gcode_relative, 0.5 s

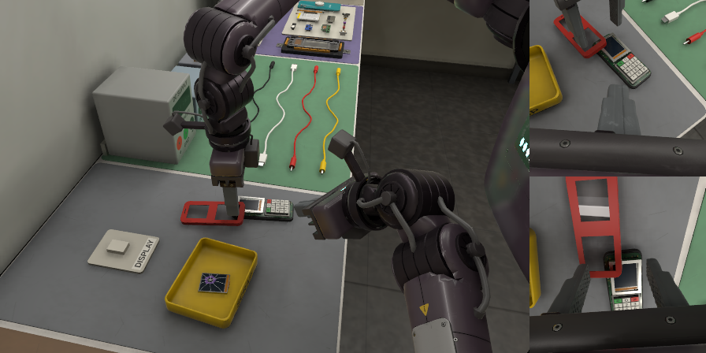R 440 -258 45, -4 -5 -100, -4 -100 5, 59. L 325 -187 86, 53 -55 -64, -72 -69 0, 0. Base. Camera 376 280 544, 2 -76 -65, -100 -4 1

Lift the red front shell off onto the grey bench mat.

T1 G91 G1 X42.2 Y16.8 Z-2.2 A-5.2 B3.8 C-1.2 S59.0
T2 G91 G1 X0.6 Y0.4 Z-0.1 A0.0 B0.0 C0.0 S0.3
